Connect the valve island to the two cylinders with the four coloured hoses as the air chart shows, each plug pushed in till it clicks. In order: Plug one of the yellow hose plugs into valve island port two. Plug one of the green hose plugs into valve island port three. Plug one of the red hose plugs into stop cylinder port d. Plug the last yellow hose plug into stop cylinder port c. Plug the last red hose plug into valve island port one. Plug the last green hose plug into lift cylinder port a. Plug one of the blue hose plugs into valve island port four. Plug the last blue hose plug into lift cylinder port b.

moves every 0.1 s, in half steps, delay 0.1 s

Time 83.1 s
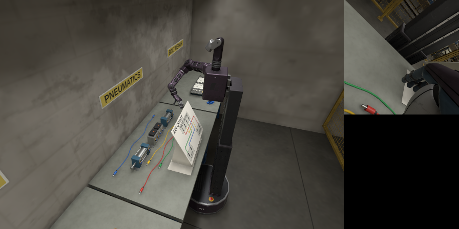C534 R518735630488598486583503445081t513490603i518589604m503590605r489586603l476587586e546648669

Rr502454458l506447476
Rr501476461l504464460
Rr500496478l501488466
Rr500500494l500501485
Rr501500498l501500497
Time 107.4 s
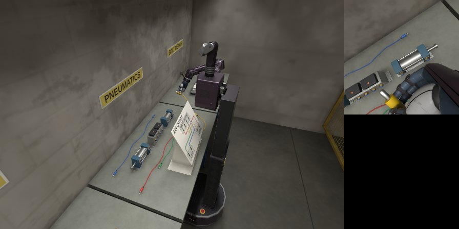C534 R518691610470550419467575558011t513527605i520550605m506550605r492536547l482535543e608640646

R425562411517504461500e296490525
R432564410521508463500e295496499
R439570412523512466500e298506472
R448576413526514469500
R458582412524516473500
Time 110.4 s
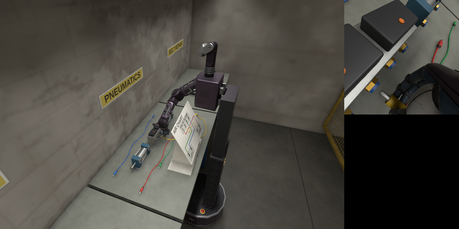C534 R484768555485595474534529589011t512527605i520550605m506550605r492536547l482535543e516683589

R490500504e504506499
R491500502e504506499
hold
hold
hold
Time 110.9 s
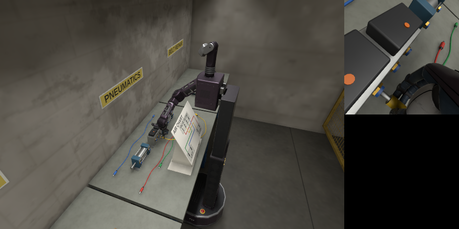C534 R482768556485595474534530589011t511527605i520550604m505550605r492536547l482535543e517685589

R500498500
R507498496
R513498494
R517500493e497496503
R513500494
R507500496
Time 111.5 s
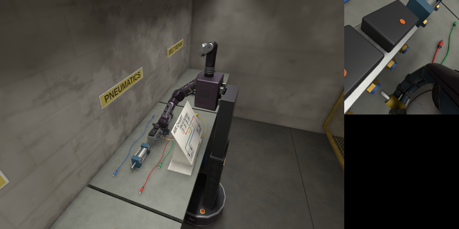C534 R484768555485595474534530589011t512527605i520550604m505550605r492536547l482535543e517685589

hold
hold
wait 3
R504500499
hold
R504500499
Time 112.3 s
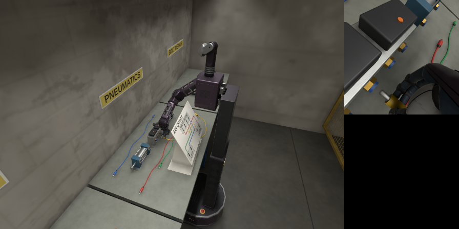C534 R485768555485595474534530589011t512527605i520550604m505550605r492536547l482535543e517685590

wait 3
R500500497500498497500
R496500498499496496500
R490500501499496496500t503515495m499491496
R484498503
R484498503
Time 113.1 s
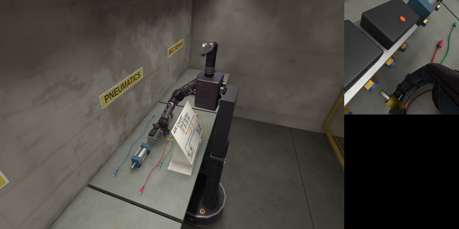C534 R485768555488596473533529590011t512527605i520550604m505550605r492536547l482535543e517685589

R487498503
R491500502e502506499
R491500502
hold
hold
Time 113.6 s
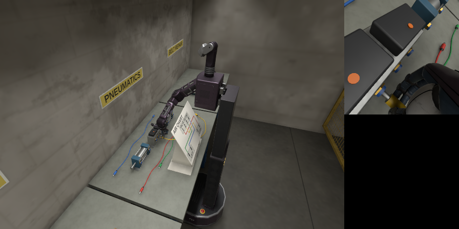C534 R482768556488596473533529590011t513527605i520551605m505550605r492536547l482535543e517685588

hold
R493500501t503526489i498489496m499487493r500500501l500499501
R487498501t506539477i497482492m499480488
R483498502t507542473i497480491m500478486
R480498502i496480491r500500499
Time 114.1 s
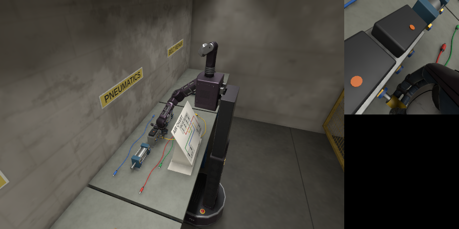C534 R481768556488596473533529590010t512528604i520550604m503550605r492536548l482535543e517685588

R477498501l500501499e502504490
R479498500i498478490e504506489
R476496503i496479490m500477486
R472496501
R467498502t509541472i497478489m500478487
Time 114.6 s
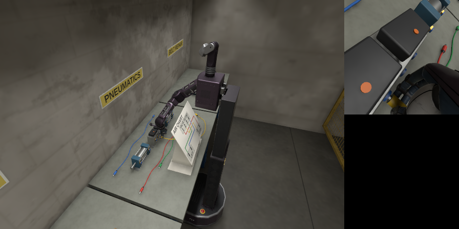C534 R479768556489596473533529590009t511529604i519551605m504550605r492536547l481535543e517686586

R464498502
R460496503
R463496500
Rt511539474
R493504498500500500500
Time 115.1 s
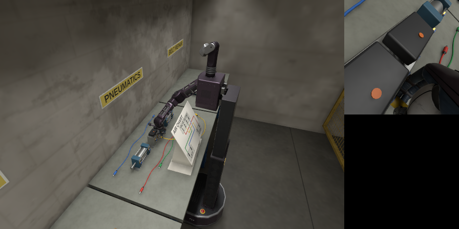C534 R477768557489596473534529590009t507531603i518553605m504552606r492536547l481535543e516685583

hold
hold
hold
hold
R490502498
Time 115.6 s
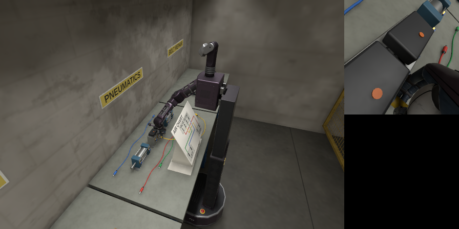C534 R477768557490596473535528589009t508531603i519552605m505552606r492536547l481535543e516685584

R492500499
R494500500
R496500498
R497500500
R499500498
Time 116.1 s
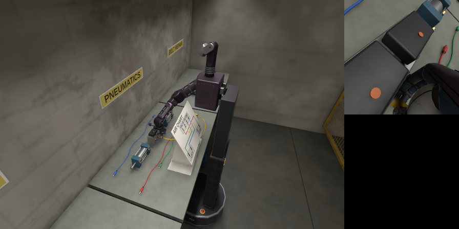C534 R477768557490596473534529589009t508531603i519552605m505552606r492536547l481535543e517685585

R500500500
R503500497
R509498495500498503500
R510498494
R510498494
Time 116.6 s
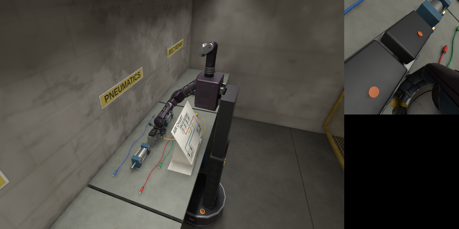C534 R478768557489596473534529590009t510530603i519552605m505552606r492536547l481535543e517685586

hold
Rt508539473
hold
R509500495t505532483i498482493m499482491
Rt501512496i499494498m500493497
Rt500499500i499501500m501501500
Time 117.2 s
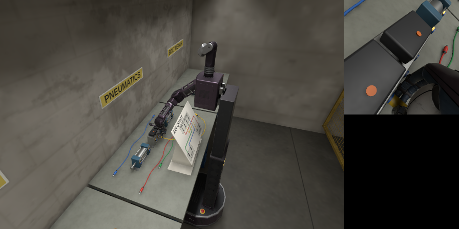C534 R478768557488596473533529590009t510530603i520552605m504552606r492536547l481535543e517685587

Rt500497500i499503500m503503500
Rt499496500i499505500m501505500
Rt500487500i500512500m500511499r500500503l501498502
Rt501488501i500509500m500508500r500499503l501497503
Rt502492501i501503500m500504500r500498506l500499503
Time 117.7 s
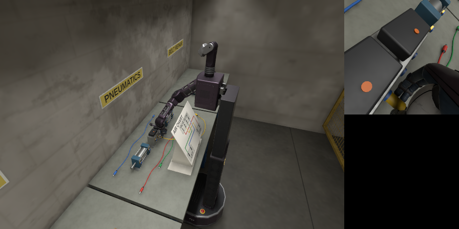C534 R479768556488596473533529590022t510524604i519559606m505558606r492536547l481535543e517686587

Rr500499503l500499502
Rt501500500r500500503l500500502
R500496497r500500502l500501503e493492501
R503478497l500501503e482474510
R507454499r500500502l500500501e471452528
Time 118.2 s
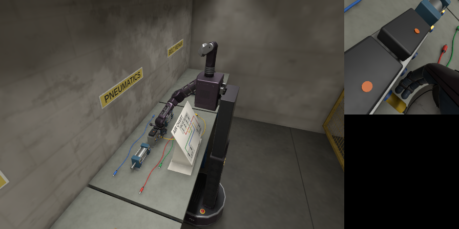C534 R479768556488596473533529590033t512516605i520562606m505562606r492534553l482533547e517685587

R520430517497508503500l500500501e472434562
R533418538490516504500r500500501l501499501e476416591
R542426569481526506500e490402616
R542446591478530506500e513416621
R543466606476534505500e544442629
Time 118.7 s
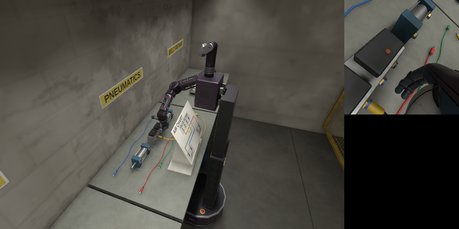C534 R484754562483594469539535585033t512516604i520562606m505562606r492534555l482533550e512670602

R540480609474534504500e572468628
R542488612476534503500e594486622
R544490613479536500500e598488606
R549492611486536496500
R553490606492538494500
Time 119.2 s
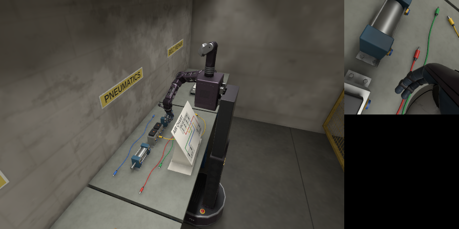C534 R493748587469586459558551563033t512516604i520562606m505562606r492534555l482533550e528661630

R559490595501536489500
R562490586507538486500
R566490575512536484500
R568488571515536484500
R569488570517534483500
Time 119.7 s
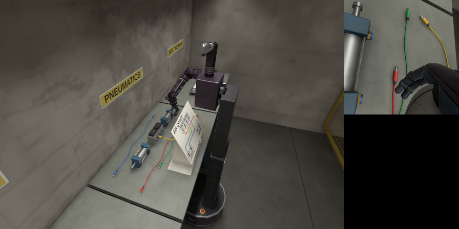C534 R507746610465588469578546542033t512516604i520562606m505562606r492534555l482533550e546657643

R570490574515536484500e551478525
R570494580512538484500
R571498587508538485500
R570502593505538488500
R570508593502540487500
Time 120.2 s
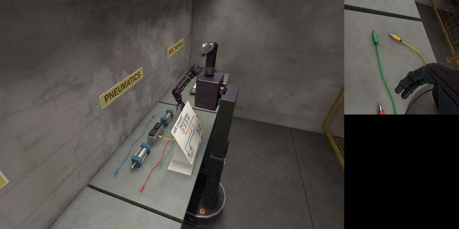C534 R523745629470595488593532520033t512516604i520562606m505562606r492534555l482533550e559652649

R569516591502540487500
R564524588502540487500
R560536583502540487500
R556544579502540487500
R552560571504538486500
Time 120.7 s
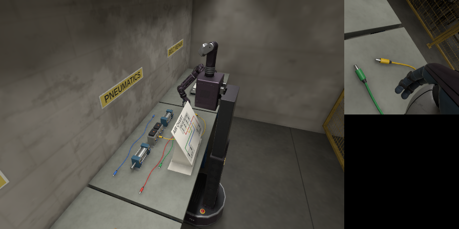C534 R540749651478597497597522489033t512516604i520562606m505562606r492534555l482533550e570653651

R545570564505536488500
R534572545505530490500
R520562525503520495500
R508540509503510497500
hold
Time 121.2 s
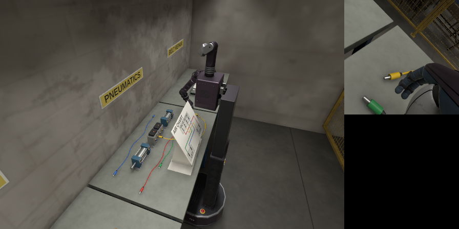C534 R550765664487599504592514464033t512516604i520562606m505562606r492534555l482533550e565665647

hold
hold
hold
hold
R497526503500498500500t500504499i500497499m500497499
R494552505500496500500t501512498i499493499m500493498r500500499l500500499
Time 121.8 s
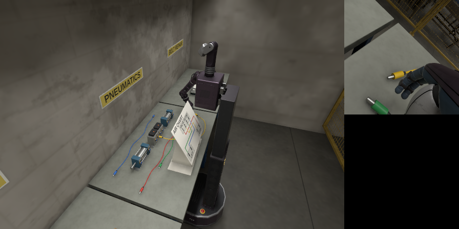C534 R550767665487599505592514463033t512516604i520562606m505562606r492534555l482533550e564667646

R494566502t501505499i500497499m500497499r500499500l499500500
R497556500t501512497i499494499m500494498r500500498l500500499
R500540497t500495501i500503501m500502501r500500501l500500501
R500524497m500503501
R500512497t499492502
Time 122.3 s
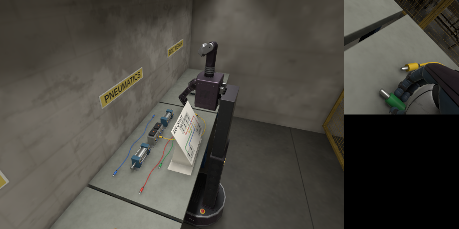C534 R549780666487599504593514465020t513525603i519557605m505557604r492534555l482533550e557682636

hold
Ri501504501
hold
Ri501505501m500502501
Rt500505500i501498501m500497501
Rm500496501
Rt500505500i501497501
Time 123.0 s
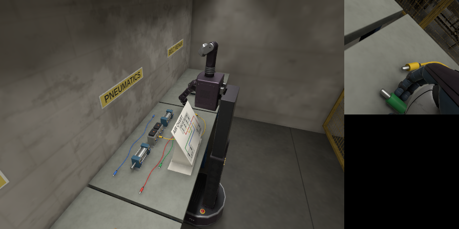C534 R549780666488599505593513465025t513520604i519556605m505558605r492534556l482533550e556684634

Rt500504500i500496500m500495500
Rt500504500i500496500m500495500
Rt500504500i500496500m500495500
Rt500499500i500502500m500498500
Rt501506498i500499500m500499499r500500499l500500499
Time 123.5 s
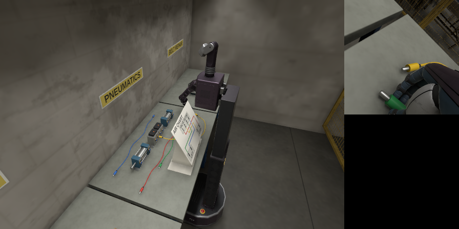C534 R550780666488599505593513465013t513525605i520551605m505551605r492534556l482533550e556684634

Rt501512496i499497499m500497498r500500497l501500498
Rt502517495i499494499m500495498
R496500498t501514495i499494498m500494497l501500498
R496492498t501513496m499493497r500500498l501500498
R496478498i499493498r500500498
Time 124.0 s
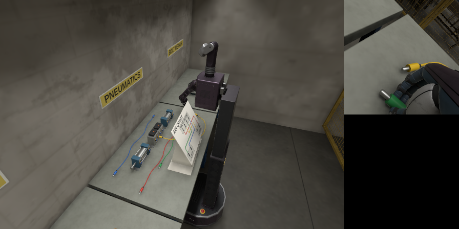C534 R550780666487599505593513465011t513527604i519551605m506551605r492534553l483533548e556684634

R499458498r500500498l500500498
R502454496r500500498l500500498
hold
Rr500500498l500500498
hold
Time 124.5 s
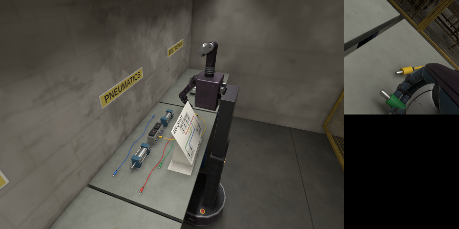C534 R549773666487599505593514465011t513527604i519551605m505551605r492534550l483533545e560674641

R500498497
R500498497r499501499l500501499
hold
R500494497
R498474494500496500500e503470516
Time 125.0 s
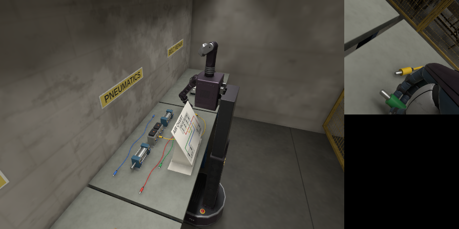C534 R549773666487599505593514465011t513527604i519551605m505551605r491534548l482534543e561674642

R492450488498492501500t500513496r500501499l500501499
R478424474498482504500
R463412455497474505500
R450410437495466507500
R441422424495462507500
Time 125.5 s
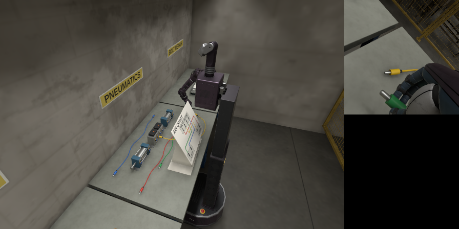C534 R544759661484599502596516477011t512527604i519551605m505551605r491535547l482535543e564661648

R438440414495460507500
R437456407495458507500
R439472400494458505500
R440482395494458505500
R443492390494460505500e436504482
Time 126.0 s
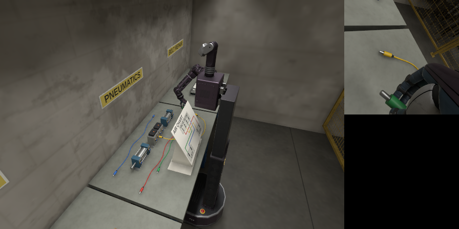C534 R530747640480598492597521508011t512527604i519551605m505551605r491535547l482535543e562653649

R445496389494460508500
R445500389494460508500
R445500389494460508500
R443500390494460508500
R442500391494460508500
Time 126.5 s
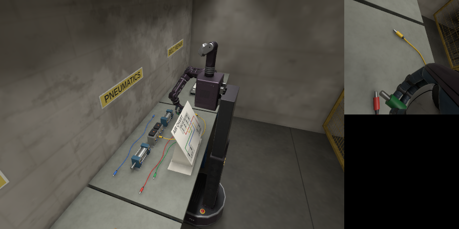C534 R516747614478596481588527538011t512527604i519550605m505551605r491535547l482535543e546655644

R442500391494460508500e420514445
R442502391495460507500
R442506394497460508500
R444514397499458508500
R453524403502458509500e431518415
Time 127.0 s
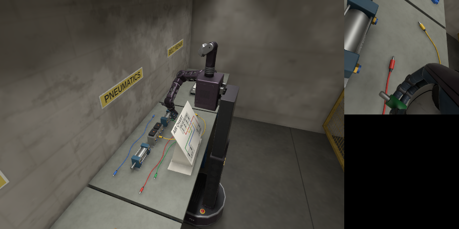C534 R502748589481594471570534563011t512527604i519550605m505551605r491535547l482535543e527659630

R458532409507460508500
R463544415509460508500
R468556421511460506500t503513496r500501499
R476578436512462505500
R482588452511468504500
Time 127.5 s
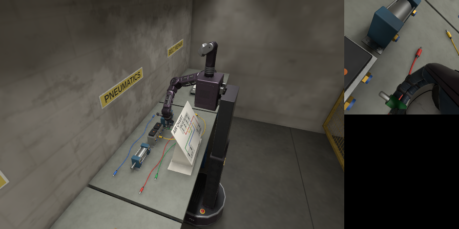C534 R493758570486595471543532584011t512527604i519550605m505551605r492536547l482535542e514666609

R483568475505480503500
R483530493503490503500
R487506503
hold
hold
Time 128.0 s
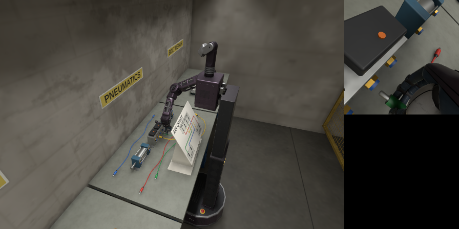C534 R489768566488596473532529590011t513527604i519551605m505550605r492536547l482535542e513675597

R502498499
hold
R502498499501504504500
R502500499505510512500
R500500500505510514500
R493498501
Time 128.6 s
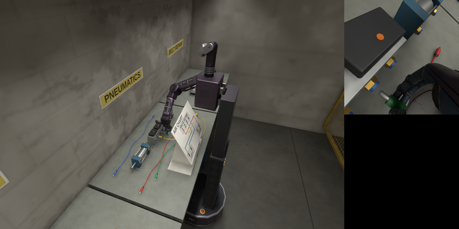C534 R489768566485595474533529590011t513527604i519551605m505550605r492536547l482535542e513675597

R489498502t501513496i499493497m500495498
R487498503
R491500502
R491500502
R493500501
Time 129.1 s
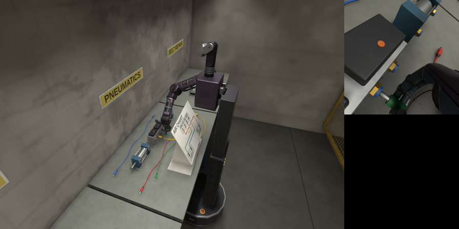C534 R487768567480595476534530589011t512527604i519550605m505551605r492536547l482535542e513675597

hold
hold
R500498497
R509498495
R515500492
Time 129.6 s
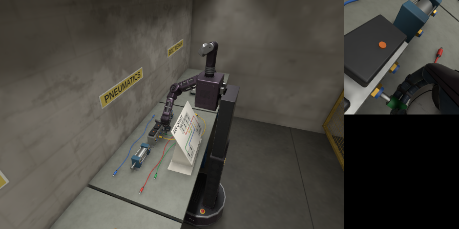C534 R487768567480595476534530589011t511527604i519550604m505551605r492536547l482535542e513675597

R519500491
hold
hold
R502500499
hold
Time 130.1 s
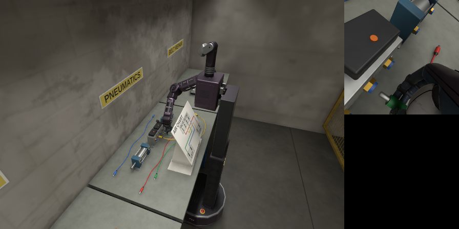C534 R489768566480595476534530589011t511527604i519550604m505551605r492536547l482535542e513675597

hold
R500500497499508496500
R497500497496514490500t504513496m500493498
R492500499
R487500503499506496500
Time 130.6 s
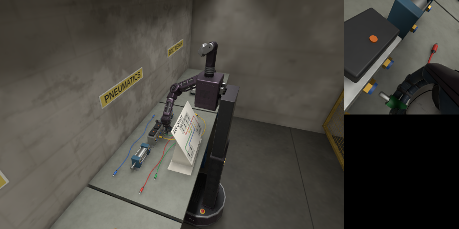C534 R489768566482595476540529587011t512527604i519550604m505551605r492536547l482535542e513676597

R487500503
R489500502
R490500501
R491500502
hold
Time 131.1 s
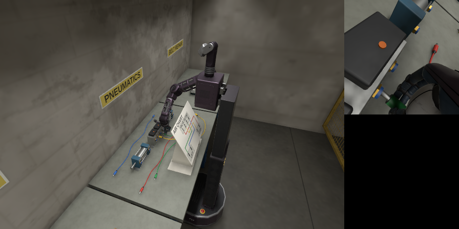C534 R486769567483596476541529586011t513527604i519550605m505550605r492536547l482535542e513676596

hold
R500500500
R507500496
R513500494
R517500493t501513496
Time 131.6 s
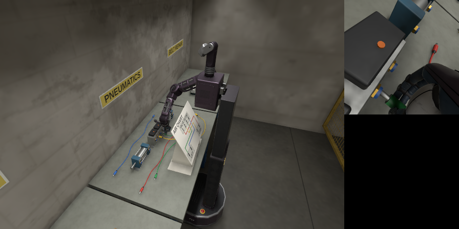C534 R487769567483595476541529586011t513527604i519550605m505550605r492536547l482535542e513676596

hold
R507498496
hold
hold
hold
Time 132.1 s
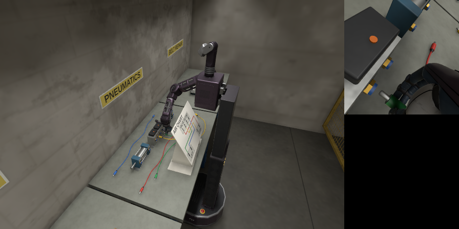C534 R489768566483596476541529586011t513527604i519550604m505550605r492536547l482535542e513676597

R500502497499492498500
R499502498499486498500
R494502502499486498500
R490500504
R488500505
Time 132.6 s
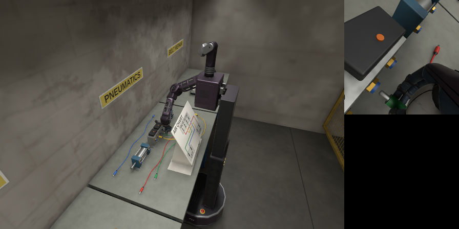C534 R488769566486595474535530589011t513527604i519550604m505550605r492536547l482535542e513676597

R489498502
R491498502
R493498501
R494500500
hold
